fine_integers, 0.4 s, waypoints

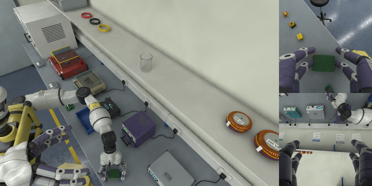R 538 -362 681, 84 23 -50, -31 95 -8, 202, tips 29 -117 235, 29 116 235, -29 116 235, -29 -116 235. L 645 -298 38, -8 -46 -89, -97 23 -4, 78, tips 29 52 235, 29 -52 234, -29 -58 236, -29 46 233. Camera 734 -703 1350, 18 66 -73, 97 -26 0
53848,-36209,68114,-3740,20605,1085,20170,2948,-11660,23465,2948,11639,23471,-2948,11639,23471,-2948,-11638,23472,64525,-29775,3751,16940,-21651,4564,7794,2948,5158,23464,2948,-5195,23445,-2948,-5807,23576,-2948,4586,23281

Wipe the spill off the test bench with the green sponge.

53959,-36180,68310,-3718,20595,1081,20170,2948,-11659,23465,2948,11634,23473,-2948,11634,23473,-2948,-11634,23473,71944,-30391,3376,16787,-21501,4136,7803,2948,5227,23464,2948,-5225,23492,-2948,-4611,23482,-2948,4991,23518
